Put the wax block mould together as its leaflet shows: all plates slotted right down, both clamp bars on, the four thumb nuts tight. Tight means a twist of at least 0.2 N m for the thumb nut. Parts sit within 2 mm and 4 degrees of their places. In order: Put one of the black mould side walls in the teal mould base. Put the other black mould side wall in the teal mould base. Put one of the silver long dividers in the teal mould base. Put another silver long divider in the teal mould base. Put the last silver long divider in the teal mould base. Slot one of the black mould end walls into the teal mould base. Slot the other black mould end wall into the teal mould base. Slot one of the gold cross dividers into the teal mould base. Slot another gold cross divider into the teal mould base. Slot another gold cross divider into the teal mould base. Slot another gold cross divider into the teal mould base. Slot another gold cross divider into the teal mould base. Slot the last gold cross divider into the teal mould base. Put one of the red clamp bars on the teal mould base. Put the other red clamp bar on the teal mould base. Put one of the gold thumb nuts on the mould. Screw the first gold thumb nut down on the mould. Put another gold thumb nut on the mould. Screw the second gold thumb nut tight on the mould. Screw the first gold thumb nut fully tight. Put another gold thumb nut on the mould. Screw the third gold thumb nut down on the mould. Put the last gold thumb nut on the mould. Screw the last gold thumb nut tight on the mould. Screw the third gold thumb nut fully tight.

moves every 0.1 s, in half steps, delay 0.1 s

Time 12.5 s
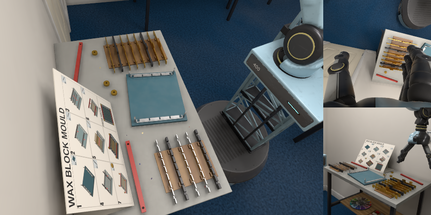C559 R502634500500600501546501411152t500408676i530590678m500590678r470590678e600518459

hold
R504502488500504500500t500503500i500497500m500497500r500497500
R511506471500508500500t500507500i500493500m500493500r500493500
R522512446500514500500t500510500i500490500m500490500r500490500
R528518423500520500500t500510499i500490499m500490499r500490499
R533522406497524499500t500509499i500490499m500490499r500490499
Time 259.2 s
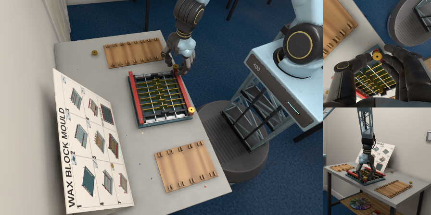C559 R538684417500600500592500461030t500472676i530526678m500525678r470525678e597536478

Rt500504500i500496500m500496500r500496500
Rt500503499i500498500m500498500r500498500
Rt500508497i500497499m500496498r500497498
R502500499500506500500t500512495i500495498m500494497r500495498
R502500499500536500500t500511496i500496498m500494498e498488488
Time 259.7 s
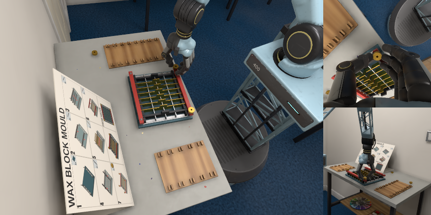C559 R538684417500600500592500460021t500477675i530520677m500522678r470519677e597536478

R502498499500570500500i500497499m500493498r500497499
R502498499500586500500t500510497e494468464
R502498499500590500500
R503498497500592500500r500499500e492468458
R503498497502592499500
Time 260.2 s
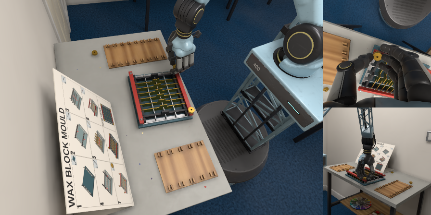C559 R538684418500600500547500412020t500478675i530516676m500522678r470515676e595529470

R503500497502594499500e490470453
R503500497500594500500t500509497
R503498497500594500500m500494499r500501501
R501498496500596500500t500508498i500501501e489472449
R501500496500596500500
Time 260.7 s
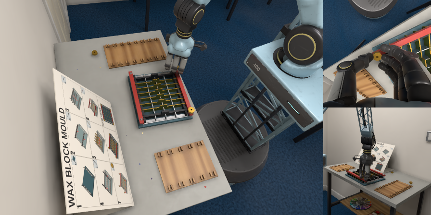C559 R538684418500600500463500407021t500478675i530516676m500521678r470515676e593521458

R501500496500598500500t500507497m500495498
R501500496500602500500i500501500m500496498r500501500e488476447
R500500494500602500500t500505498r500502500
R499500496500602500500t500506498m500497499r500501500
R499500496500604500500t500507498m500495499e489482449
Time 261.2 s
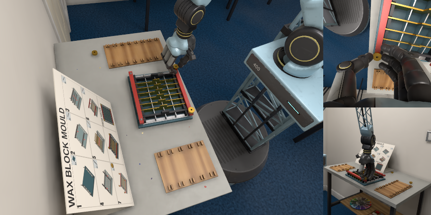C559 R538684418500600500404500473021t500477675i530518677m500521678r470517677e590515444

R499500496500606500500t500509498i500499500m500494499r500499500
R497500497500608500500t500509497r500498500
R497500497500608500500e489488449
R497500497502608499500t500507498
R497500499502608499500t500506498m500494498r500501500e490490453
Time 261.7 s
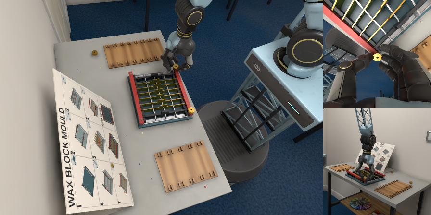C559 R538684417500600500424501565021t500478675i530517677m500522678r470515677e587511431

R497500499503608501500t500505498i500501500
R497500499501608502500m500495498
R497500499500608500500r500501500
R498500501500608500500m500494498e490496459
R498500501502608499500t500506498i500499500m500493498r500499500
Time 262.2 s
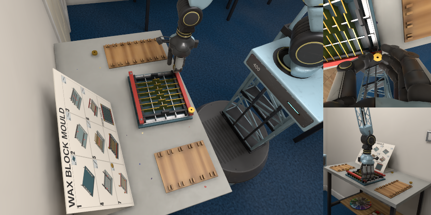C559 R538684417500600500514500599021t500478675i530518677m500522678r470517677e584509418

R498500501502608499500t500507498
R500500500502606499500m500493498e493498460
R500500500500606500500
R500500500500594500500t500506498
R500500500502554499500t500505498
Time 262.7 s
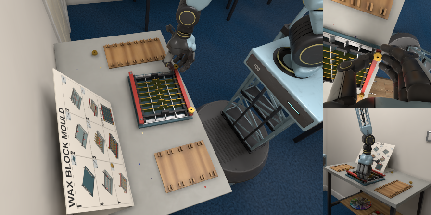C559 R538684417500600499591500542021t500479675i530517677m500522678r470516677e582508408

Rt500505499r500501500
Rt500504499i500501500
hold
Rt500503499m500496499
Rt500501500i500499500m500499500
Rt500499500i500499500m500501500
Ri500501500
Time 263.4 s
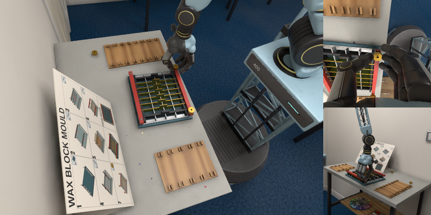C559 R538684417500600500596500529022t500478676i530517677m500523678r470516677e581508404

R502500499500488500500t500499500m500501500r500501500
R502500499500448500500t500499500i500502500m500501500r500502500
R500498500498410501500t500496500i500504500m500504500r500504500
R500498500498394501500t500493500i500507501m500505500r500509501e511500549
R501500502500392500500t500493500i500507501
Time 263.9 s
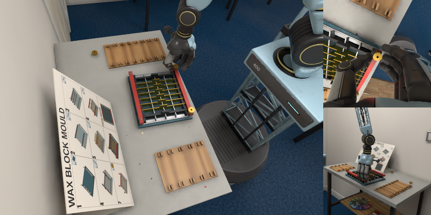C559 R538684417500600500573500568028t500475676i530520677m500526678r470519677e582508408

R500500500500394500500t500496500i500505501m500501500r500506501
R499500498498394501500t500499500i500503501e511504549
R500500500498394501500r500502500
R501500502498394501500
R500500500500394500500i500501500e511508549
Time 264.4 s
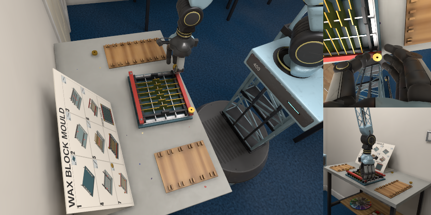C559 R538684417500600500482500598035t500470676i530527678m500528678r470527678e585509419

R500500500500394500500
R498500501498394501500
R499500498498394501500
R500500500500394500500e510514554
R500500500500394500500
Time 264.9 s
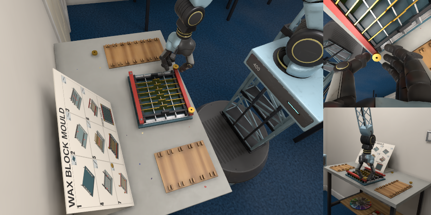C559 R538684417500600500407500537035t500470676i530528678m500528678r470527678e587511432

R500500500499396498500
R500500500499398498500
R500500500498398501500e513522557
R500500500498400501500
R500500500500402500500e511526557
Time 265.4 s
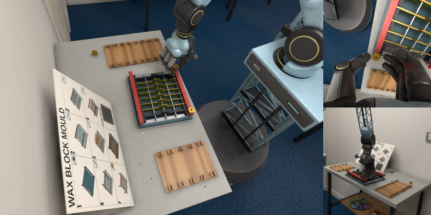C559 R538684417500600500417500444035t500470676i530528678m500528678r470527678e590515446

R499500498500402500500
R502500499500404500500
R502500499500406500500e511528551
R499502498500408500500
R501502502498410501500
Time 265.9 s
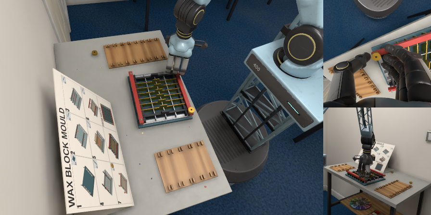C559 R538684417500600500492500400035t500470676i530528678m500528678r470527678e593522460

R500500500500412500500e509530545
R502500499500412500500
R500500500500410500500
R500500500500410500500e508534542
R502500499500412500500
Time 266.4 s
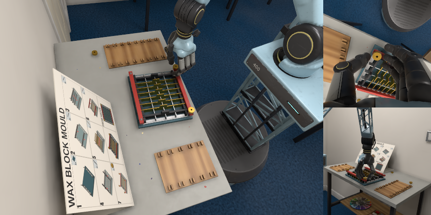C559 R538684417500600500569500428035t500470676i530528678m500528678r470527678e596531472

R500500500500426500500
R500500500500460500500
R500500500500488500500
R500500500
hold
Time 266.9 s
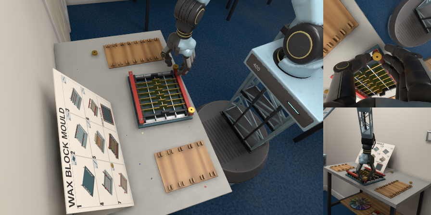C559 R538684417500600500593500463035t500470676i530528678m500528678r470527678e597536478

Rt500503500i500497500m500497500r500498500
R499502498t500505500i500495500m500495500r500496500
Rt500505500i500495500m500495500r500496500
Rt500505500i500495500m500495500r500496500
Rt500505500i500496500m500495500r500496500
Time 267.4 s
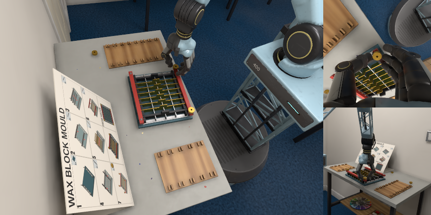C559 R538684417500600500593500463026t500474676i530523678m500523678r470524678e597536478

Rt500501500i500499500m500499500r500499500
Rt500505498i500498499m500497499r500498500
Rt500510496i500495498m500494498r500496499
R500500500500512500500t500511496e500500500
R502500499500546500500i500496499m500493498r500496499
R502498499500574500500t500509497e495474472
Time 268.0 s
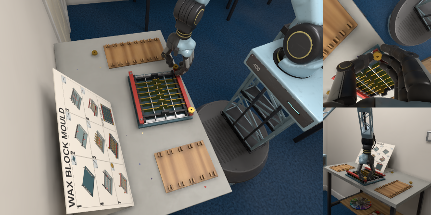C559 R538684417500600500590500456021t500478675i530516677m500522678r470518677e597536478

R501498497500586500500
R501500496500590500500t500509497m500493498e491470461
R495500491500592500500t500508498r500501500
R490500491499592503500t500507498i500501500m500493498e489470455
R484500491499592504500t500507498m500493498e488470453
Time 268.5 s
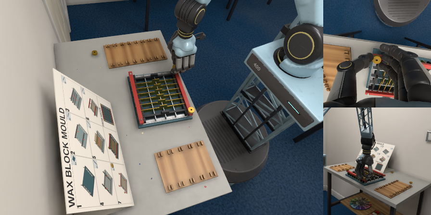C559 R540684418502600501531500405020t500479675i530515676m500522678r470517677e595528469

R482498491501594504500t500499501i500504502m500498500r500502501e485470450
R484498495501596502500e486470448
R493498498501596502500t500498501m500502501e489470449
R496500499501598502500
R496500501501598502500t500501500
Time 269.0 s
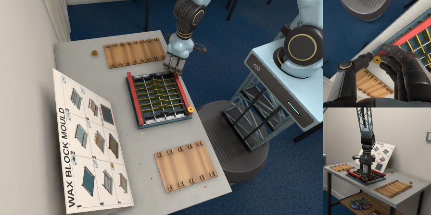C559 R538684417500600500448500415020t500477676i530519678m500520678r470519678e592521456

R498500501500598500500e491478448
R499502503500600500500
R499500504502602499500m500497500e489480451
R501500504502604499500i500501500m500494499
R503502503500606500500
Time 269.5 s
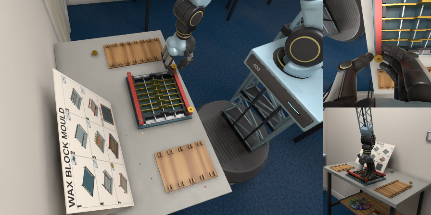C559 R537684416500600500401500490024t500478676i530519678m500525680r470519678e589514442

R503502503500608500500m500491498
R505500502501608497500m500489497e489488451
R505500502501608497500m500488497
R505502502500610500500m500487496
R506500498500610500500m500486496e490490453
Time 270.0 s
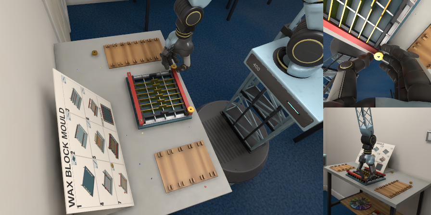C559 R537684417500600500437500578024t500478676i530520678m500525680r470519678e586510429

R501500497502608499500m500486495
R492500494502608499500m500488496
R484498495501610502500m500493497e491496455
R482498498501610502500t500499500m500504501e492498458
R496502499503610501500m500508502e489498457
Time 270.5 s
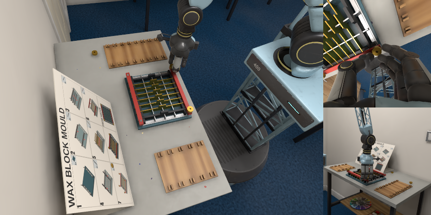C559 R539684417501600499531500595009t500479676i530520678m500511675r470519678e584508417

R496502501503610501500m500509503
R499502503502608499500
R496502506502596499500m500502501
R496502508502558499500t500504499
R498502513t500507499
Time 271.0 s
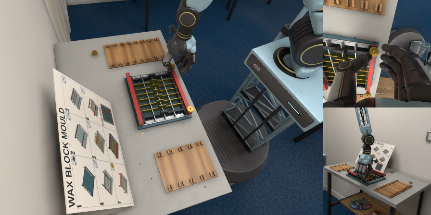C559 R538684415500600500594500534024t500473677i530520678m500520678r470519678e582508406

R501500515t500508498
Rt500510498
Rt500511497
R504502511t500508497i500504500m500504500r500505500
Rt500504497i500507500m500507500r500508501
Rt500501497i500509500m500509500r500509501
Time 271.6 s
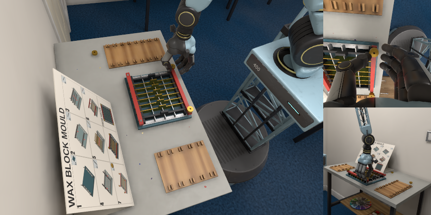C559 R538684416500600500595500531025t500472677i530521678m500521678r470520678e581508405

Rt500502497r500507500
R501500510500486500500t500503497r500504500
R499498511500444500500
R499498509500408500500t500503498e512500540
R501498504500392500500e514500546
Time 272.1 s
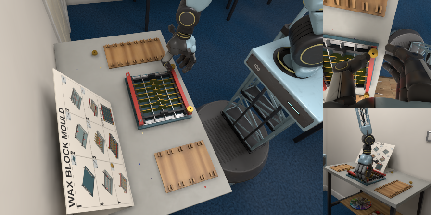C559 R538684417500600500588500548038t500469675i530529678m500529678r470529678e582508407

R503498501500390500500
R500500500498390501500t500501500
R499500498498390501500t500498502
R500500500498392501500t500497502e511506549
R500500500500392500500
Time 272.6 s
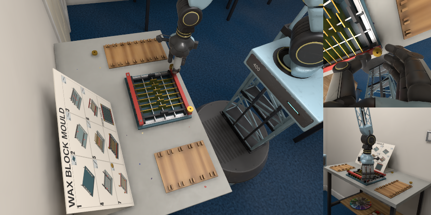C559 R538684417500600500505500600036t500471674i530530678m500530678r470529678e584509418

R499500503500392500500
R500500500498392501500e511510556
R500500500498392501500
R500500500498392501500
R499500496500394500500m500497499e511516556
